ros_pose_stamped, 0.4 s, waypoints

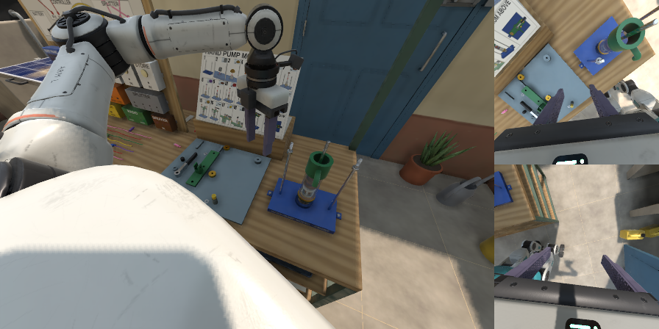R 337 -381 367, 0 0 -100, 0 -100 0, 128. L 425 305 244, 2 -1 -100, -18 -98 0, 64. Base. Head 45 46. Camera 128 57 552, 50 49 -71, 70 -71 0
right_pose: {position: {x: 0.3370, y: -0.3813, z: 0.3672}, orientation: {x: -1.000, y: 0.000, z: 0.000, w: 0.001}}
right_gripper: {position: 0.1280}
left_pose: {position: {x: 0.4248, y: 0.3052, z: 0.2438}, orientation: {x: 0.996, y: -0.091, z: 0.009, w: 0.002}}
left_gripper: {position: 0.0644}
base: {forward: 0.0000, left: 0.0000, turn_left: 0.000}
head: {pan: 0.780, tilt: 0.794}

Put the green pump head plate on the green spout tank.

right_pose: {position: {x: 0.3371, y: -0.3812, z: 0.3675}, orientation: {x: -1.000, y: 0.000, z: 0.000, w: 0.000}}
left_pose: {position: {x: 0.3681, y: 0.4381, z: 0.1610}, orientation: {x: 0.996, y: 0.091, z: 0.016, w: -0.003}}
left_gripper: {position: 0.0384}
base: {forward: -0.0002, left: 0.0000, turn_left: 0.000}
